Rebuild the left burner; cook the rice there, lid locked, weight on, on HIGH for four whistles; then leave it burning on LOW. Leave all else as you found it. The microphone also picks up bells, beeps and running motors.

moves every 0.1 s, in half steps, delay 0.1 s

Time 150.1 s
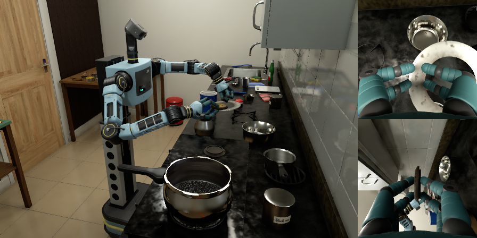C522 R542611563591500542500600500007t518489630i519512629m481511629r481489630e419636545 L576628635553583482467500406009t518514606i519489605m481482608r481519609e523595718

B500498501
hold
hold
B502498501
B505490504
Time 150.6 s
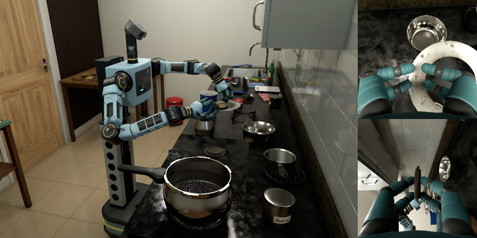C522 R542611562591500542500600500007t518489630i519512629m481511629r481489630e419636544 L576628635553583482467500406009t518514606i519489605m481482608r481519609e523595717

B508482507
B508481507
hold
hold
B500500500
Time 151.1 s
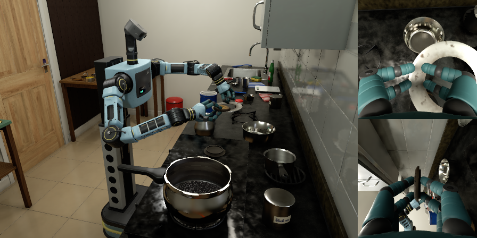C522 R544612556590500544500600500007t518489630i519512629m481511629r481489630e422636537 L577629629553583483469501405009t518514606i519489605m481482608r481519609e522595711

B501499501
B501498501
B502497501
B502496501
B502495502
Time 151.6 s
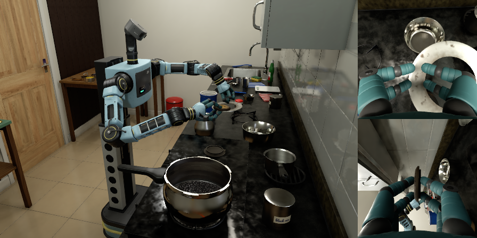C522 R544611558590500544500600499007t518489630i519512629m481511629r481489630e422636536 L577628631553583482469500405009t518514606i519489605m481482608r481519609e522595711

B502495502
B503494502
B503494502
B503493503
B503493503
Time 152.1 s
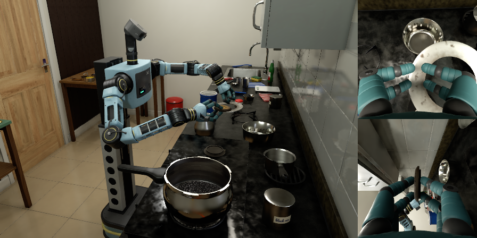C522 R545611555589500545500600500007t518489630i519512629m481511629r481489630e423636533 L578628628553583483469500405009t518514606i519489605m481482608r481519609e522595709

B503492503
B504492503
B504491503
B504491503
B504490504
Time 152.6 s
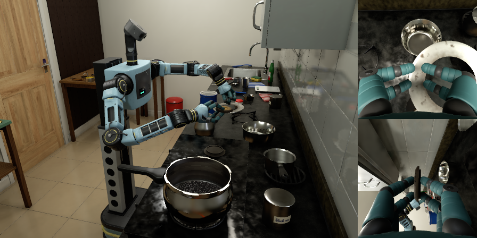C522 R546611552589500546500600500007t518489630i519512629m481511629r481489630e425636529 L578628626554583484470500404009t518514606i519489605m481482608r481519609e522595705

B505490504
B505490504
B504490503
B504490504
B505490504
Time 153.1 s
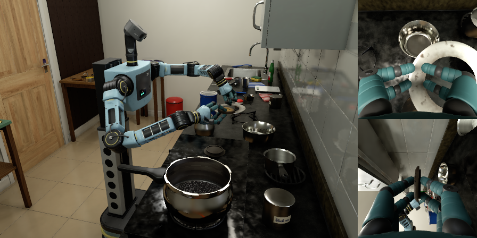C522 R548611548588500547500600500007t518489630i519512629m481511629r481489630e427636523 L579628622554583484472500404009t518514606i519489605m481482608r481519609e522595701

B505490504
B505489504
B505489504
B505489504
B504490504
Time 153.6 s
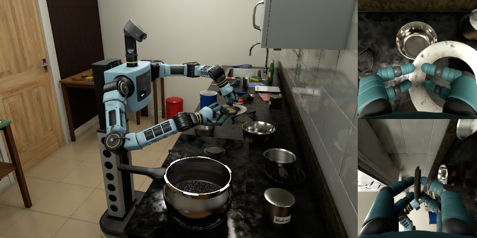C522 R550611544588500548500600500007t518489630i519512629m481511629r481489630e429636517 L580628618554583485473500404009t518514606i519489605m481482608r481519609e521595697

B504490504
B505490504
B505490503
B504491503
B504491503
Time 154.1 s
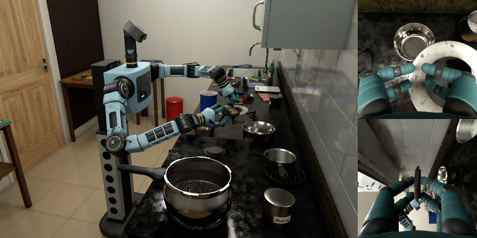C522 R552611541587500549500600500007t518489630i519512629m481511629r481489630e432636512 L581628615554583486474500403009t518514606i519489605m481482608r481519609e521595692

B504491504
B504491503
B503492503
B503493503
B503494503
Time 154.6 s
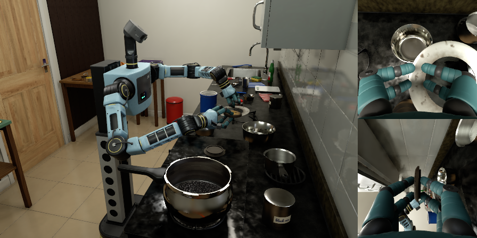C522 R554611536586500550500600500007t518489630i519512629m481511629r481489630e434636507 L582628612554583486475500403009t518514606i519489605m481482608r481519609e521595689

B503494502
B503494502
B502495502
B502496502
B502496501
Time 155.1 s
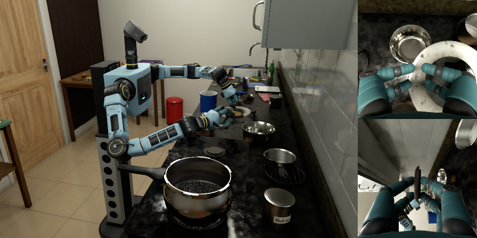C522 R555611535586500551500600500007t518489630i519512629m481511629r481489630e435636504 L582628610554583487476500403009t518514606i519489605m481482608r481519609e521595686

B502496501
hold
B500499501
hold
hold
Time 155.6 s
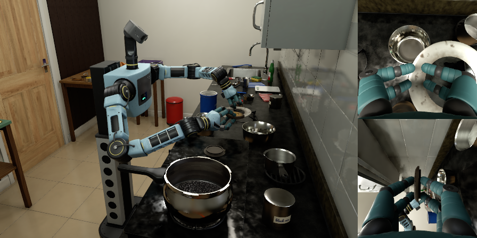C522 R556611533586500551500600500007t518489630i519512629m481511629r481489630e436636502 L583628608554583487477500403009t518514606i519489605m481482608r481519609e521595685

hold
hold
hold
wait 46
R490500498498500501500 L495500496
R479502495497500504500 L492502489500502500500
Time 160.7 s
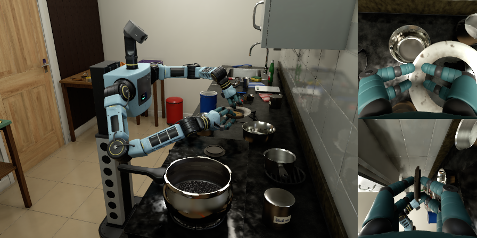C522 R556611533586500551500600500007t518489630i519512629m481511629r481489630e436636502 L582628609555583487477500403009t518514606i519489605m481482608r481519609e521595685

R465508489495500507500 L485504476500504500500
R450512483495500512500 L479506464501506502500
R432518475492500515500 L471510450501506502500
R419522471490500519500 L467514438501508502500
R408524467486500521500 L464516431499510503500
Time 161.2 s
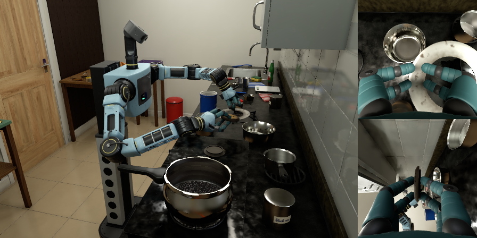C522 R549613530586507551494600497007t518489630i519512629m481511629r481489630e428633499 L580630603554583486474501403009t518514606i519489605m481482608r481519609e522595681

R403526465487500523500 L461516426499510503500e507504444
R401526466485500524500 L461516426500510504500e505504441
R399528467486500525500e418484512 L463516425502510504500e504500439
R399528467485500524500e424496524 L463516425499510503500
R401528466485500524500e430506530 L463518425499510503500
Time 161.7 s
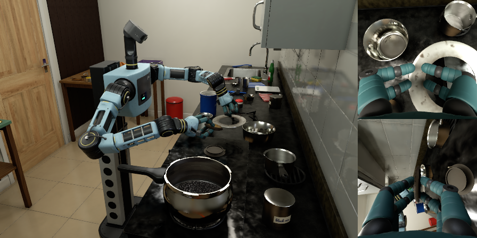C522 R531619523584523549480597488007t518489630i519512629m481511629r481489630e409625496 L573633589551584484468501405009t518514606i519489605m481482608r481519609e523596670

R403526465485500524500 L461516426499510503500
R406526468487500523500 L461516426499512503500
R417524471489500522500 L461516426501512502500
R431520476491500518500 L461518426499512503500
R448514482493500513500 L463518425499510503500
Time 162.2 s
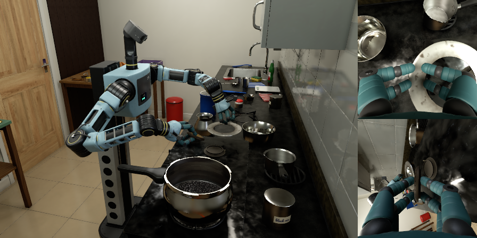C522 R509626515578543545463590478007t518489630i519512629m481511629r481489630e395627503 L565637571547586480461501408009t518514606i519489605m481482608r481519609e523598657

R462508488496500509500 L463516425499510503500e481500431
R478504493 L463516427501510502500
L464514431501510502500
L468512440499508503500
L471510450499508503500
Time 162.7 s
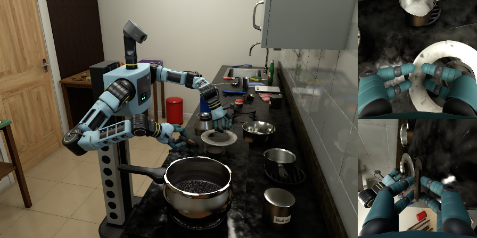C522 R502628512575549544457587475007t518489630i519512629m481511629r481489630e391627506 L558641555544587478454501411009t518514606i519489605m481482608r481519609e519598642

R497498504 L479506464
L485504476
L492502489
hold
L496498502500502500500
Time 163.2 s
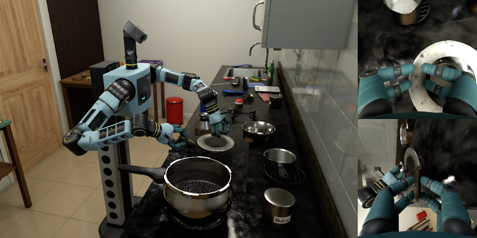C522 R502628512575550544457587475007t518489630i519512629m481511629r481489630e391627506 L554643547542588477451500413009t518514606i519489605m481482608r481519609e515599635

hold
hold
L499498503
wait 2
Rt500520490i500473486m500467478
hold
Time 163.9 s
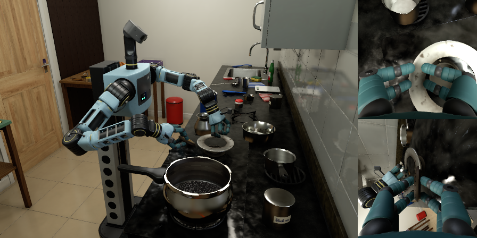C522 R502628512575550544457587475007t518489630i519512629m481511629r481489630e391627506 L554643546542588476450500413009t518514606i519489605m481482608r481519609e515599634

hold
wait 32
L496504502
L496510502
L497518499
L497524499
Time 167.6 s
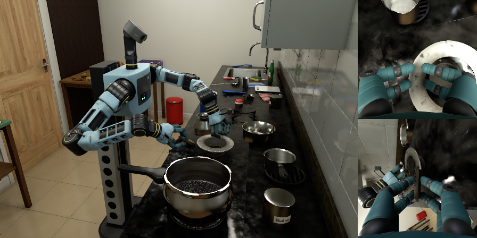C522 R502628512575550544457587475007t518489630i519512629m481511629r481489630e391627506 L553644546542588476450500413009t518514606i519489605m481482608r481519609e515599634

L497524499
L496522500
L496520502
L497520504
Ri500473485 L497518504
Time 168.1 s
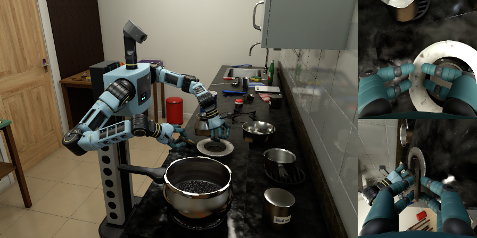C522 R502628512575550544457587475007t518489630i519512629m481511629r481489630e391627506 L553649545542588476450500413009t518514606i519489605m481482608r481519609e514602634

L497516504
L497512504
L497508504m500506497
Lt500503501i500497501m500503498r500496497
Lt500508503i500490504m500497501r500502500
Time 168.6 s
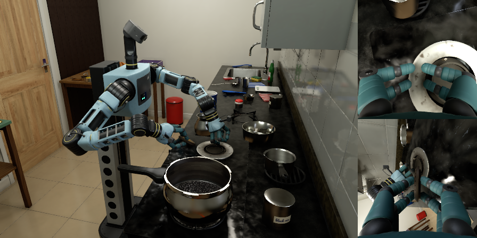C522 R502628512575550544457587475007t518489630i519512629m481511629r481489630e391627506 L553653545542588476450500413009t518514606i519489605m481482608r481519609e514603634

Lt500511504i500486505m500493502r500506501
Lt500509503m500492502r500508502
hold
Lr500503501
hold
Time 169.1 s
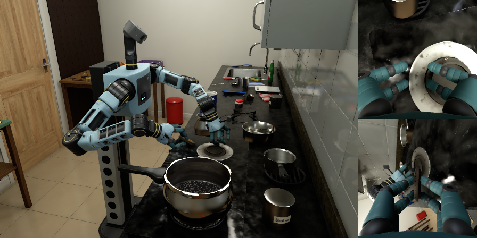C522 R502628512575550544457587475007t518489630i519512629m481511629r481489630e391627506 L553653545542588476450500413032t518525610i519476610m481476610r481524610e514604634

Lr500502501
hold
Lr500503501
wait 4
Lr500503502
hold
Lr500504502
hold
hold
L498498501e500492496
L498494501
Ri500472484m500468478 L496486502r500505502
L497480504
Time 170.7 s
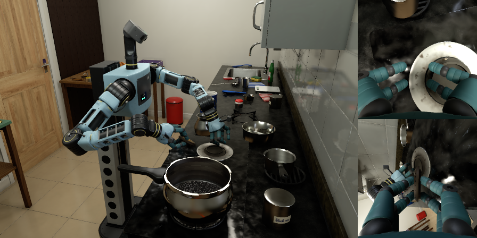C522 R502628512575550544457587475007t518489630i519512629m481511629r481489630e391627506 L553653546542588476450500413035t518526610i519474610m481474610r481525610e514603634

L493468508
L491460516r500500499
L485446528r500499499
L483438536
L479432538r500499499
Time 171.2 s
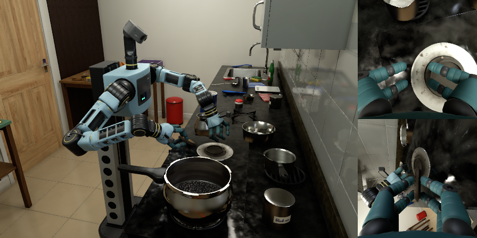C522 R502628512575550544457587475007t518489630i519512629m481511629r481489630e391627506 L552647547542588476450500413035t518526610i519474610m481474610r481527611e516600636

L478434539
L481444533e513474525
L486460525
L492478515
hold
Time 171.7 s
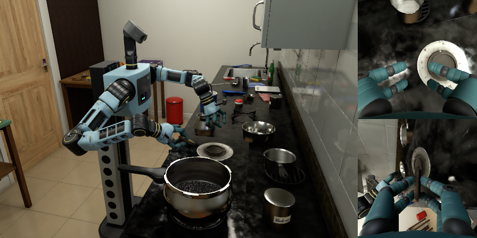C522 R502628512575550544457587475007t518489630i519512629m481511629r481489630e391627506 L548634554542587476450500413035t518526610i519474610m481474610r481526610e519596643

L497496504
hold
hold
L497498504t500502502i500498502m500498503r500502502
Lt500510512i500489512m500489512r500510512
Lt500523519i500475520m500475520r500525520
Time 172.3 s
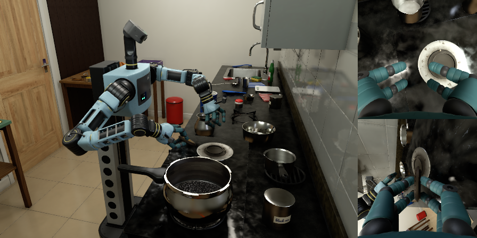C522 R502628512575550544457587475007t518489630i519512629m481511629r481489630e391627506 L548633555542588476450500413038t519527612i519473612m481473612r481527611e519595644

Lt500531517i500466518m500466518r500533518
Lt500528509i500472510m500472510r500529510
Lt500517502i500482502m500482502r500518502
hold
hold
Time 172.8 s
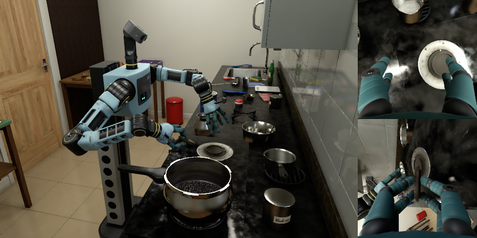C522 R502628512575550544457587475007t518489630i519512629m481511629r481489630e391627506 L548633555542588476450500413112t519565631i519436631m481436631r481564631e519595644

hold
R506500508 L501496511t500488500i500512500m500513500r500488500
R515502512 L504492520
R532506522 L508486537t500490500i500511500m500512500r500488500
R545510530 L512482553t500490500i500510500m500511500r500489500
R557512535 L514480561t500489500i500511500m500512500r500489500
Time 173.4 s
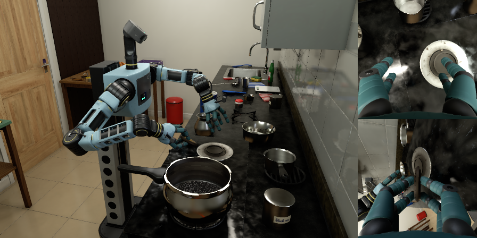C522 R503629513575550544457587476007t518489630i519512629m481511629r481489630e392626505 L548632556542588476450500413094t519555632i519444632m481445631r481555631e520595646

R563514539 L515480562t500490500i500511500m500512500r500489500
R565514538 L512482553t500490500i500510500m500511500r500489500
R563516539 L507486539t500489500i500511500m500512500r500489500
R563514539 L503492523t500489500i500511500m500512500r500488500
R564514541 Lt500489500i500511500m500512500r500488500
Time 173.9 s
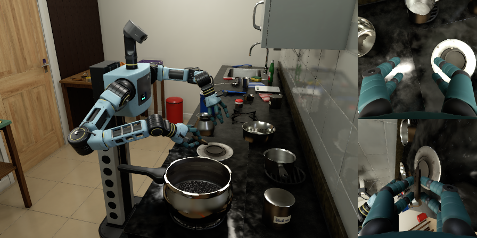C522 R518633521575550544457587475007t518489630i519512629m481511629r481489630e401620496 L551628568542587476450500413061t519538632i519460632m481463631r481538631e523595656

R561514538e568430453 Lt500489500i500512500m500511500r500488500
R554516533e564440464 Lt500494500i500506500m500506500r500494500e501492502
R545518526 Lt500496499i500506499m500504499r500495499
R536518522 Lt500496499i500505499m500505499r500495499
R531520520 L497498504t500499500m500501500r500498500
